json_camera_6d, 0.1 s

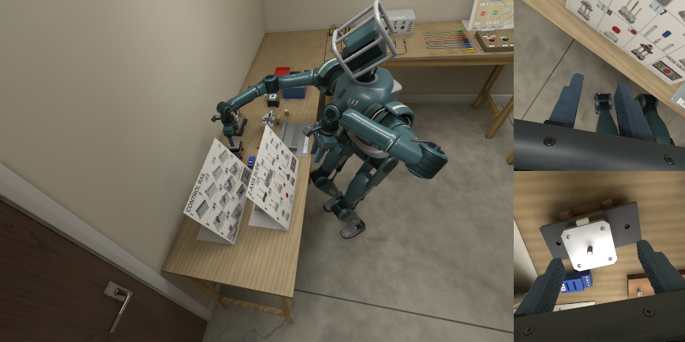R -130 -180 1441, 16 62 77, 11 -78 61, 78. L 224 -59 986, -15 66 73, -17 -75 64, 35. Base. Camera 1912, -16 -63 -76
{"right": {"position": [-0.130, -0.180, 1.441], "rotation": [-0.982, 0.009, 0.191, 0.112, -0.785, 0.610], "gripper": 0.078}, "left": {"position": [0.224, -0.059, 0.986], "rotation": [-0.974, 0.026, -0.223, -0.167, -0.748, 0.643], "gripper": 0.035}, "base": [0.000, 0.000, 0.000]}

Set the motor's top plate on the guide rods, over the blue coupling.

{"right": {"position": [-0.133, -0.168, 1.440], "rotation": [-0.982, 0.007, 0.191, 0.114, -0.782, 0.612], "gripper": 0.078}, "left": {"position": [0.224, -0.060, 0.986], "rotation": [-0.974, 0.026, -0.223, -0.167, -0.748, 0.643], "gripper": 0.035}, "base": [0.000, 0.000, 0.000]}
